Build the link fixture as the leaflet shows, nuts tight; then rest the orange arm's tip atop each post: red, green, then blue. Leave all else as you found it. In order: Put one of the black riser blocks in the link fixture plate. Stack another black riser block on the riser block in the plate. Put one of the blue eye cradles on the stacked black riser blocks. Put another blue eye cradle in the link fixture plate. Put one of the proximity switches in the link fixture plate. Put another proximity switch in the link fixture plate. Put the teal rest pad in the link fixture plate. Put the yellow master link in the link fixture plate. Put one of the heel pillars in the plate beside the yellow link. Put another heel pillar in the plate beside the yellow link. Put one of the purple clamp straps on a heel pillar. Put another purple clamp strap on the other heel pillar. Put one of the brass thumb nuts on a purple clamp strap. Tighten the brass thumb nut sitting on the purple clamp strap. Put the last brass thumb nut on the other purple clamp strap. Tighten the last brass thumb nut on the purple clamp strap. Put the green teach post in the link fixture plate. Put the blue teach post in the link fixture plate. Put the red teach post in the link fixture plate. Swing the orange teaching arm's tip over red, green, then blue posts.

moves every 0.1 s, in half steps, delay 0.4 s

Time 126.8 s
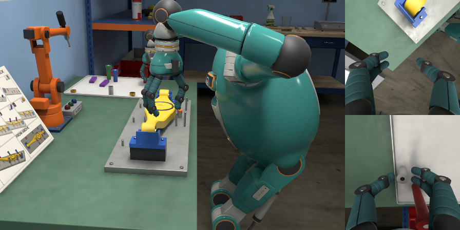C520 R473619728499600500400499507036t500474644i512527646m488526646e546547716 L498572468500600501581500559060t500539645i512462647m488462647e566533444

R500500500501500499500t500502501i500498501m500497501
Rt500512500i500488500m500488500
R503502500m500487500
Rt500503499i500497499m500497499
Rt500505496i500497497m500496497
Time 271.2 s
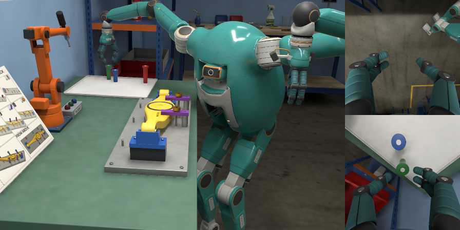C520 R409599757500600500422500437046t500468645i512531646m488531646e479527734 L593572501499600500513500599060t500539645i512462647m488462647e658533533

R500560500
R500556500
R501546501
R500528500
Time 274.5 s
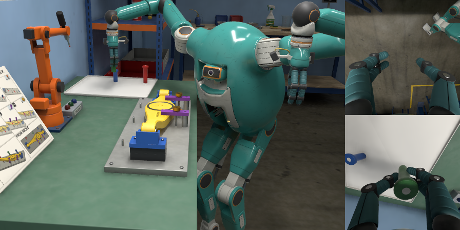C520 R427595700499600501534501406013t500485644i512516646m488515645e491522737 L593572501499600500513500599060t500539645i512462647m488462647e658533533

R540508372499420499500
R541506370499420499500
R541506370499420499500
R540508372499420499500
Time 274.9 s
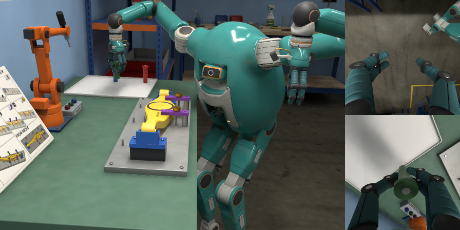C520 R435596671500600501582501443013t500485644i512516646m488515645e480525733 L593572501499600500513500599060t500539645i512462647m488462647e658533533

R540508372499420499500t500521490i500480492m500482493e416536389
R540508372499420499500
R540506372499420499500
R541508373499422499500
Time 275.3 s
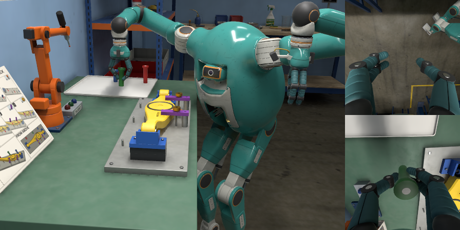C520 R444598642500600500600500502013t500485644i512516646m488515645e459532719 L593572501499600500513500599060t500539645i512462647m488462647e658533533

R541508370499420499500
R541508370499420499500e487520357
R541508373497422500500
R540516386497428500500
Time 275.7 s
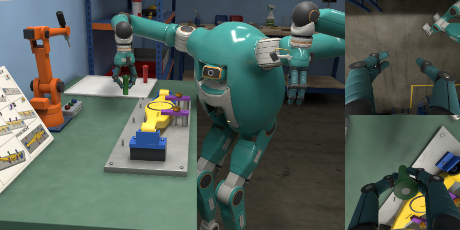C520 R453599614500600500581500559013t500485644i512516646m488514646e442541692 L593572501499600500513500599060t500539645i512462647m488462647e658533533

R532524403497438500500
R519526437497462500500
R509524470499480501500
R503516491
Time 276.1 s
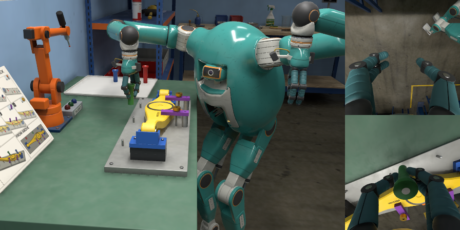C520 R462601586500600500532500595013t500485644i512516646m488514646e439546660 L593572501499600500513500599060t500539645i512462647m488462647e658533533

hold
hold
hold
hold
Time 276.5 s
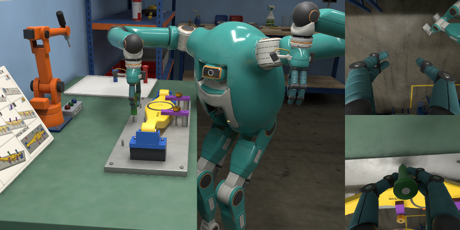C520 R466606574500600500507500600013t500485644i512516646m488514646e441551645 L593572501499600500513500599060t500539645i512462647m488462647e658533533

R500502500501500499500
R500504497504500501500
R500506497506500503500
R499506496506500503500i500480491
R500506497506500503500
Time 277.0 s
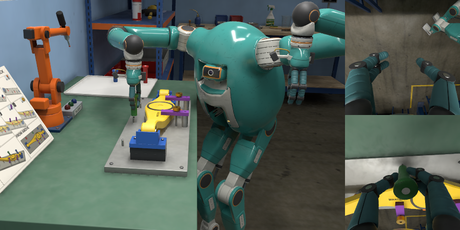C520 R466607574500600500507500600013t500485644i512516646m488514646e441551645 L593572501499600500513500599060t500539645i512462647m488462647e658533533

R501508499
R500510500
R500512500
R500512500
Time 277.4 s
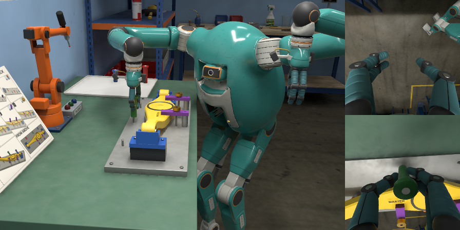C520 R466608573498600504507496600013t500485644i512516646m488514646e442552642 L593572501499600500513500599060t500539645i512462647m488462647e658533533

R500510500
R500510500
R500510500
R500510500
